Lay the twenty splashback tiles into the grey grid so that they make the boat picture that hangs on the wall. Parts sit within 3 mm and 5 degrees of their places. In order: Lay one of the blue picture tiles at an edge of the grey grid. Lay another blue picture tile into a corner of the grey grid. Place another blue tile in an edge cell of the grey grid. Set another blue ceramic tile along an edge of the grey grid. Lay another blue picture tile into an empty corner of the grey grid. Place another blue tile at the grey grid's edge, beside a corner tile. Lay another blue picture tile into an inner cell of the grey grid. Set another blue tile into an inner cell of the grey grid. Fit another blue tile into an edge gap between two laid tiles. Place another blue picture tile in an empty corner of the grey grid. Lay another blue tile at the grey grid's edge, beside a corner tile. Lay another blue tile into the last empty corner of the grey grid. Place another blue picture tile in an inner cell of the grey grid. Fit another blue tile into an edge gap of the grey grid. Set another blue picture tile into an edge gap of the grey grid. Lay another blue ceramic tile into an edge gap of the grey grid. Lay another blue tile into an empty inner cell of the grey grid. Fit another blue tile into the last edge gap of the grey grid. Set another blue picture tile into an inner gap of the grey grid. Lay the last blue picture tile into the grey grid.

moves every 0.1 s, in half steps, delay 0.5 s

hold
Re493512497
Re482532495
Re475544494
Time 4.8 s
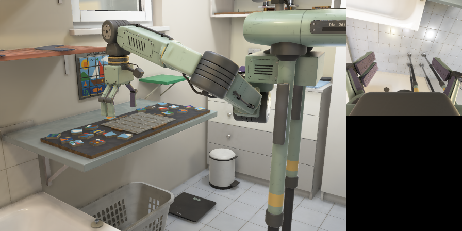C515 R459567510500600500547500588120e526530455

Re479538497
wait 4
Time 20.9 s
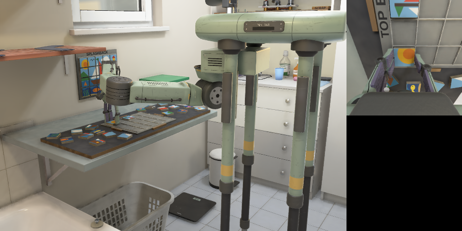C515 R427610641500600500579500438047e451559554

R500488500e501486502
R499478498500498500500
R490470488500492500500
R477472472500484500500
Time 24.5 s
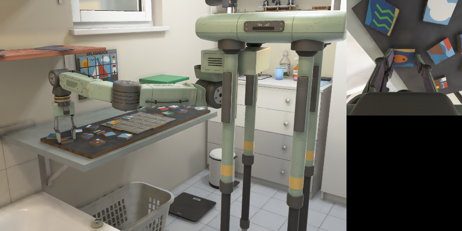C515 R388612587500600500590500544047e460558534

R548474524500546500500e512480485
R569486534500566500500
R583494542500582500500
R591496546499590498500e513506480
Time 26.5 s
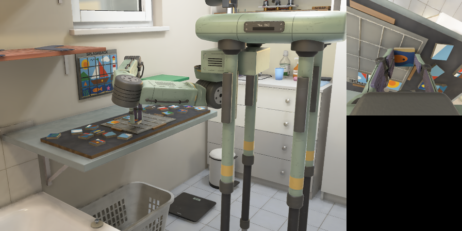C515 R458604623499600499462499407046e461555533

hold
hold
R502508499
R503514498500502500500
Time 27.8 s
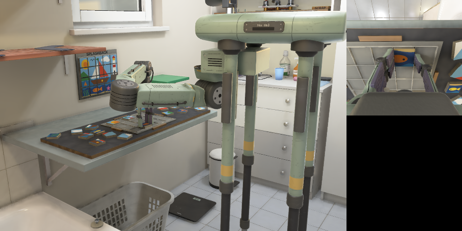C515 R466610627500600500438500421046e458559538

R502478503500498500500
R509470514500494500500
R518470529500490500500
R534480557500484500500e476466563
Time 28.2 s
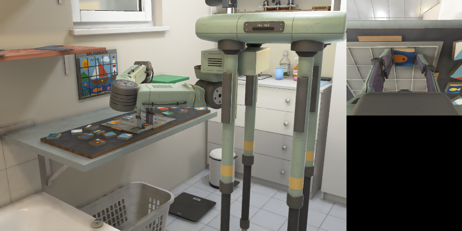C515 R466610627500600500438500421059e458559538

R547494582500476500500e468464591
R559500600500470500500e468462617
R566500612502466499500e474466635
R568500615502464499500e485466640
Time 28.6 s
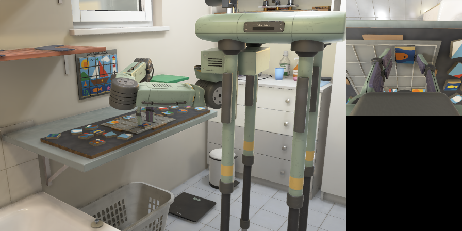C515 R467606628500600500440500420059e457557539

R569500617502462499500e495470641
R568500615500464500500e506472641
R568500615502464499500e517482639
R567500616502464499500e527484632
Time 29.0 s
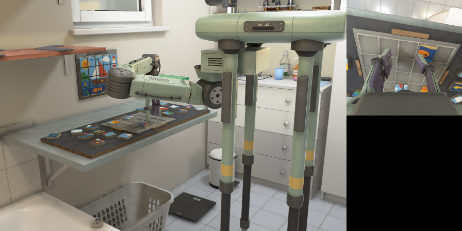C515 R476603643500600500453500412059e451550557

R567500616503464501500e536488628
R568500615503464501500e546490625
R568502615503464501500e554494619
R566500615502464499500e562498612
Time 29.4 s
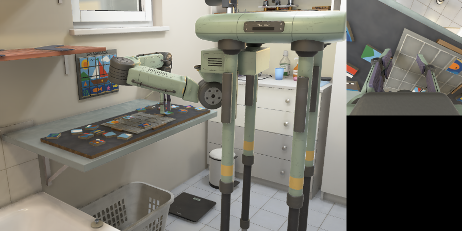C515 R488603664500600499474500403059e450544586

R564502611502466499500e568504606
R556510595503470501500e563506588
R544518576503476501500
R527520549503484501500
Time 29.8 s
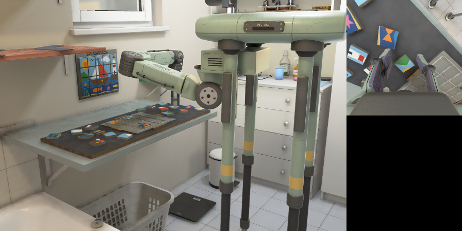C515 R504603691500600499503499400059e457541614

R513518527
R505512511
R498504504500498500500
hold
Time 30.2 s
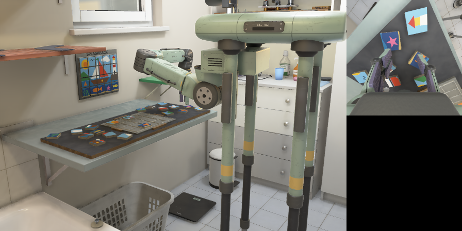C515 R515604711500600499524499403059e470541636

hold
R501514502
R500526504
R500526504502502499500
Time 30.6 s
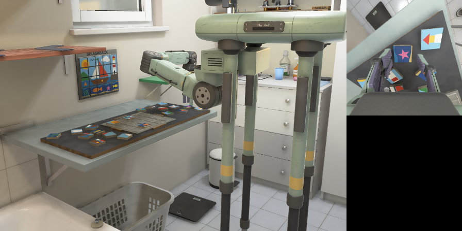C515 R521607721500600500533500406059e475544643

R499516503
hold
R499502498
hold
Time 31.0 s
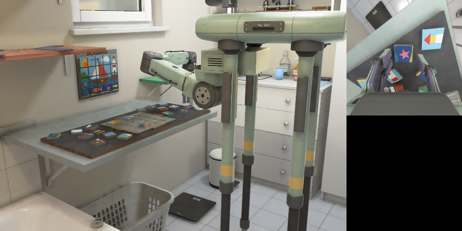C515 R521608721500600500534500406059e475544643

R500500500500500500482
hold
hold
hold
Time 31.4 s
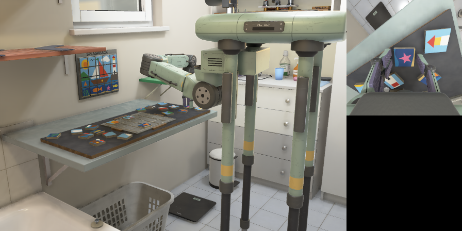C515 R521612721500600500533500406059e475547643

hold
hold
R500500500500500500492
hold
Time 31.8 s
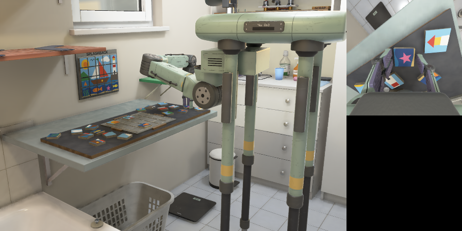C515 R521612721500600500533500406054e475547643

R500492500
R500480500e503484498
R496468493500498500500e500476493
R490462480500496500500
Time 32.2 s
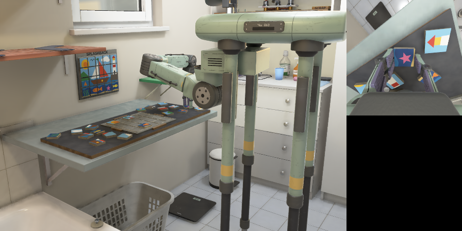C515 R521612721500600500533500406047e475547643

R480466461500490500500
R466476439500486500500
R455488417498482501500e450476425
R449494405497480499500
